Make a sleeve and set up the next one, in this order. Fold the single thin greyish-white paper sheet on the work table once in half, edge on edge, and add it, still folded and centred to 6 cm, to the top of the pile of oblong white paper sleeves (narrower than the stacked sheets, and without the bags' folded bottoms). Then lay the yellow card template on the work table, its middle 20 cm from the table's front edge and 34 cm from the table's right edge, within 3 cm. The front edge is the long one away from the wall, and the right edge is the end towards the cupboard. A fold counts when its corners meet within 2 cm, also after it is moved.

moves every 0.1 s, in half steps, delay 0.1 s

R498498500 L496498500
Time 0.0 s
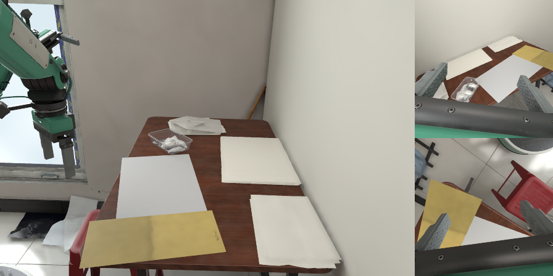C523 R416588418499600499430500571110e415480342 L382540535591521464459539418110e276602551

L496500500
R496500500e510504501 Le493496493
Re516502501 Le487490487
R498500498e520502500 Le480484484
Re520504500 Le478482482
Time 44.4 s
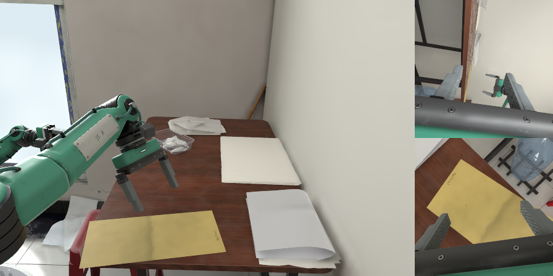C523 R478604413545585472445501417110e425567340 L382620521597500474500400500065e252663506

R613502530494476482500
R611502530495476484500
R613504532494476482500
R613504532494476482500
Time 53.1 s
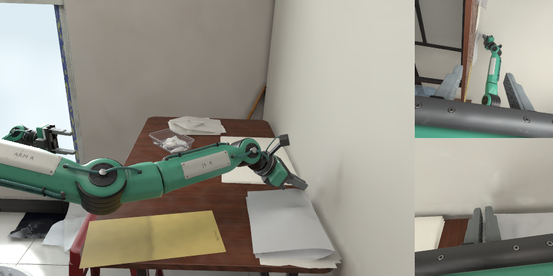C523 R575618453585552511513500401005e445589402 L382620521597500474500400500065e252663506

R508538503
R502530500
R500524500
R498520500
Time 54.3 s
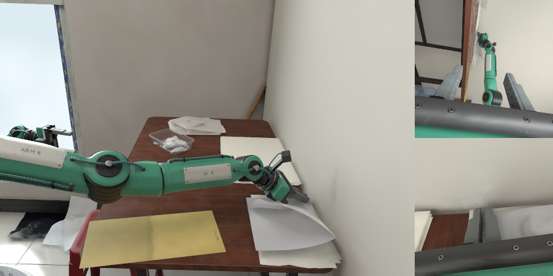C523 R578629454585551511513500401005e445590414 L382620521597500474500400500065e252663506

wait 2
R496500498
R496490498
R494482499
R492474499
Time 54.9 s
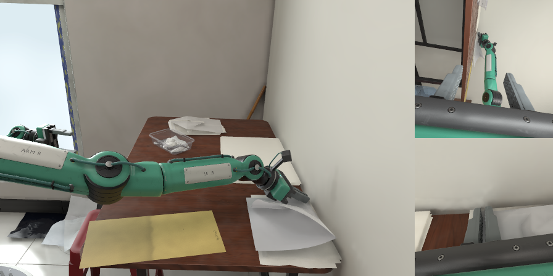C523 R578629454585551511513500401005e445590413 L382620521597500474500400500065e252663506

R492470499
R492468501
R490468499
R488466497
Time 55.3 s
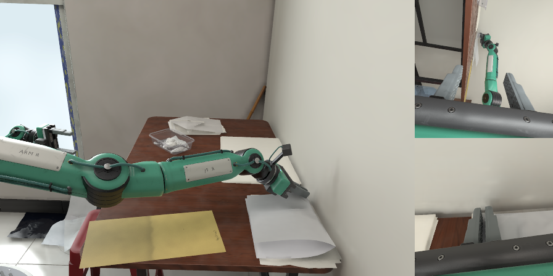C523 R577624454585552511513500401005e445589409 L382620521597500474500400500065e252663506

R476460496
R461454495
R449450491
R445450491
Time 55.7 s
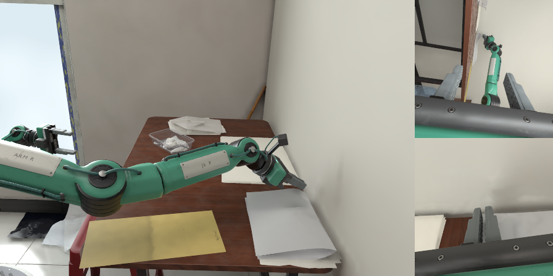C523 R572616453585552511513500401005e445590399 L382620521597500474500400500065e252663506

R463468495
R486486499
hold
hold
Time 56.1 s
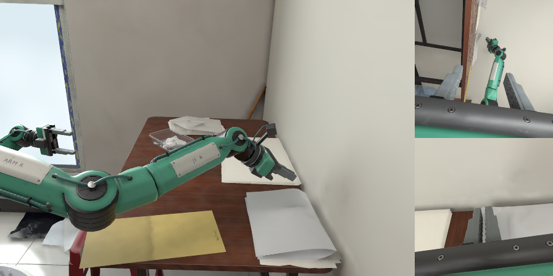C523 R565610452585552511513500401005e444590390 L382620521597500474500400500065e252663506

hold
hold
R456498482501508506512
R416500463503518512524
R399498453503522514500
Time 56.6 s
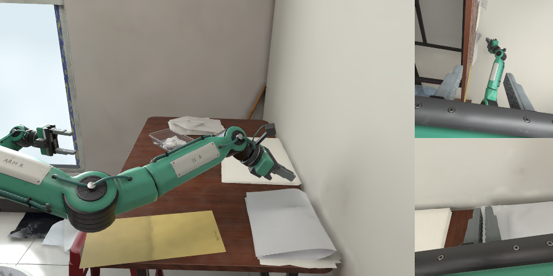C523 R562610451584553509511501401009e444590387 L382620521597500474500400500065e252663506

R397500455503524516511
R398502457503524516500
R400502457503522516512
R399502455503522516500
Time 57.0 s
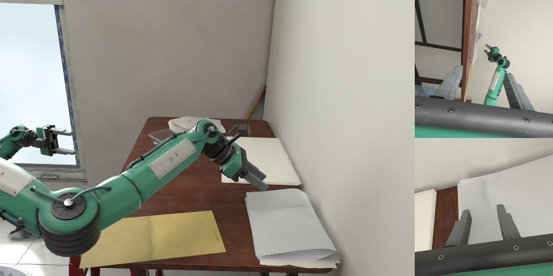C523 R540610441579561497493504400040e439589371 L382620521597500474500400500065e252663506

R397500455506524518512e483476449
R396500457506524518500e484474453
R396502457503524516511e482474453
R398502457503524516500
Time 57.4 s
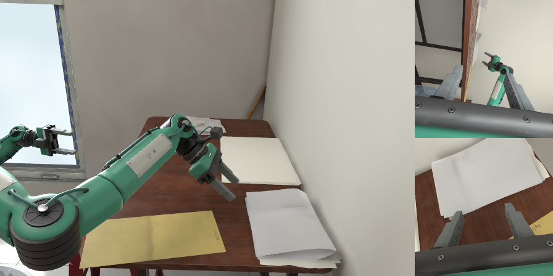C523 R519610432570570487476506403064e435584358 L382620521597500474500400500065e252663506

R398500457503524516512
R396500457504524518500
R396502457504522518511
R396502457503522516500
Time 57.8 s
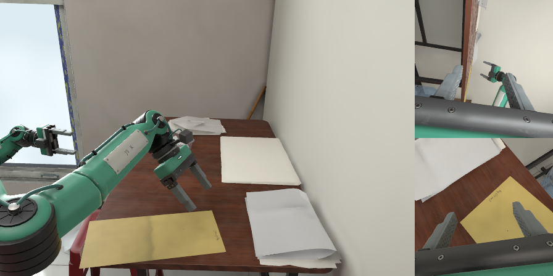C523 R497611422559578478459505409087e431578349 L382620521597500474500400500065e252663506

R396500457503524516512
R396500457504524518500
R402500461503522516500
R438500476503514510500
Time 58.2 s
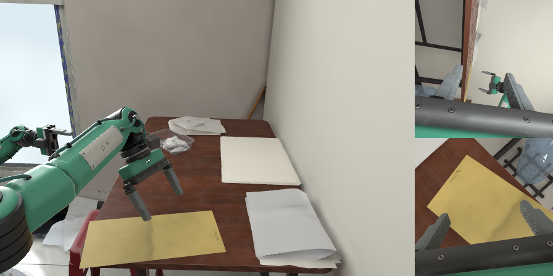C523 R475611413545584471444502417110e425568339 L382620521597500474500400500065e252663506

R475500492
R496500500500502502500
R498498500
R498504500
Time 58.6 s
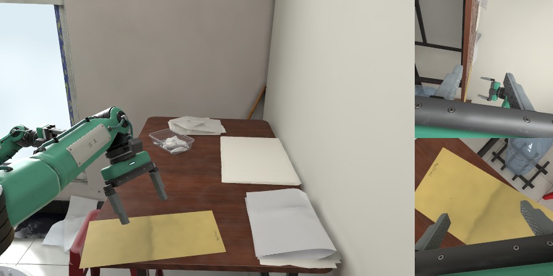C523 R467612410540587470439500421110e422564337 L382620521597500474500400500065e253663506

R498540500
R498576500
R498580500
R498562500
